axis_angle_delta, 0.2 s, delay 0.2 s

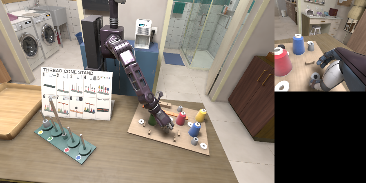R 461 -579 922, 40 29 -87, 59 -81 0, 38, tips 13 14 104, 20 64 106, 5 65 105, -8 34 55, -18 33 50. Base. Camera 288 -1097 1516, -1 79 -61, 99 8 7

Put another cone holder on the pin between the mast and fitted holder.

position: -0.1 0.1 0.0; gripper: 3.8; thumb: 0.0 0.0 0.0; index: 0.0 0.0 0.0; middle: 0.0 0.0 0.0; ring: 0.0 0.0 0.0; little: 0.0 0.0 0.0
base: 0.0 0.0 0.0
